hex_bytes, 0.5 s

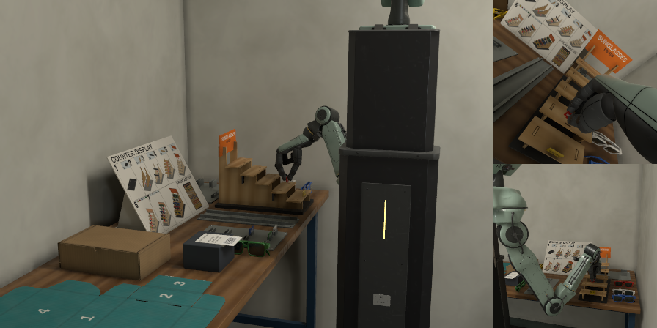R 146 533 2251, -8 100 2, -95 -8 32, 0, tips 20 47 148, 30 64 149, 8 63 150, -13 51 67. Base. Camera 656, 0 21 98, 100 1 0

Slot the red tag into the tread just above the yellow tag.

78D7E48AB7F87FB7F7FFF800800800800800800800800800800800800800800800
